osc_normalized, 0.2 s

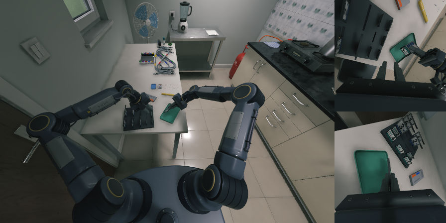R 580 -89 58, 8 71 -69, 51 57 64, 4. L 504 55 146, 10 -43 -90, 33 -84 44, 20. Camera 48 -8 701, 61 -7 -79, -11 -99 0

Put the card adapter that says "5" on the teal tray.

[0.001, -0.002, 0.000, 0.000, 0.000, 0.000, 1.00, -0.030, -0.003, -0.058, 0.167, -0.103, -0.069, 0.64]
